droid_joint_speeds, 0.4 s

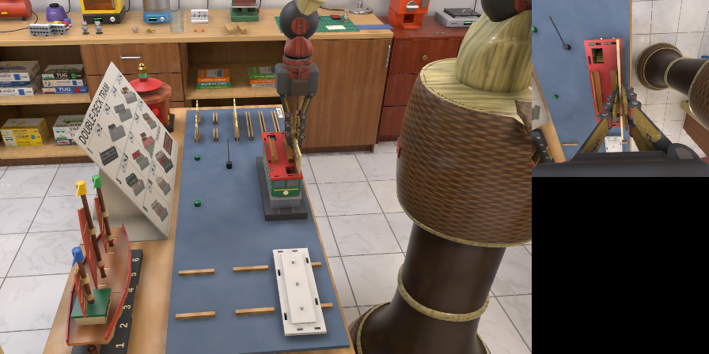R joints -8 9 47 103 -1 21 -96, 457 61 158, 0 -1 -100, -96 -27 1, 7. Torso joints 418. Base. Camera 362 1057 711, 13 -82 -56, -99 -17 1

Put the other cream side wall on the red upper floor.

[0.00, -0.03, -0.01, 0.02, 0.00, 0.02, 0.00, 0.87, 0.000, 0.000, 0.000, 0.000]
